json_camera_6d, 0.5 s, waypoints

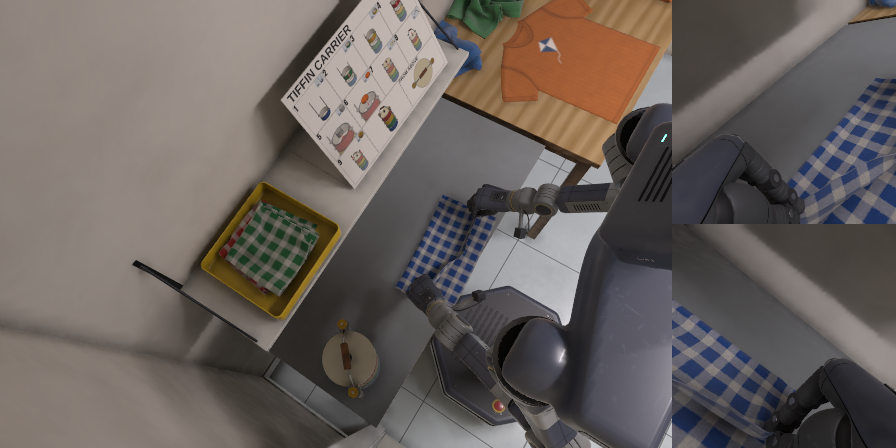R 415 -34 1499, -13 30 94, -91 -42 1, 0, tips 15 39 125, 24 47 125, 8 50 127, -10 43 56, -22 41 51. L 255 179 1394, 18 12 98, 59 78 -21, 0, tips 14 -42 126, 24 -45 124, 7 -49 127, -10 -43 56, -22 -42 51. Base. Camera 1484, -13 -34 -93
{"right": {"position": [0.415, -0.034, 1.499], "rotation": [-0.399, 0.856, -0.328, -0.908, -0.419, 0.011], "gripper": 0.000, "thumb": [0.015, 0.039, 0.125], "index": [0.024, 0.047, 0.125], "middle": [0.008, 0.050, 0.127], "ring": [-0.010, 0.043, 0.056], "little": [-0.022, 0.041, 0.051]}, "left": {"position": [0.255, 0.179, 1.394], "rotation": [0.788, -0.612, -0.064, 0.590, 0.781, -0.205], "gripper": 0.000, "thumb": [0.014, -0.042, 0.126], "index": [0.024, -0.045, 0.124], "middle": [0.007, -0.049, 0.127], "ring": [-0.010, -0.043, 0.056], "little": [-0.022, -0.042, 0.051]}, "base": [0.000, 0.000, 0.000]}

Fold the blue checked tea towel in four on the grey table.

{"right": {"position": [0.389, -0.062, 1.461], "rotation": [-0.336, 0.876, -0.346, -0.937, -0.348, 0.029], "gripper": 0.000, "thumb": [0.017, 0.060, 0.118], "index": [0.021, 0.040, 0.122], "middle": [0.005, 0.040, 0.121], "ring": [-0.010, 0.042, 0.056], "little": [-0.021, 0.041, 0.051]}, "left": {"position": [0.226, 0.159, 1.385], "rotation": [0.793, -0.607, -0.052, 0.588, 0.785, -0.196], "gripper": 0.000, "thumb": [0.016, -0.061, 0.119], "index": [0.021, -0.040, 0.122], "middle": [0.005, -0.040, 0.121], "ring": [-0.011, -0.043, 0.055], "little": [-0.022, -0.042, 0.051]}, "base": [0.000, 0.000, 0.000]}
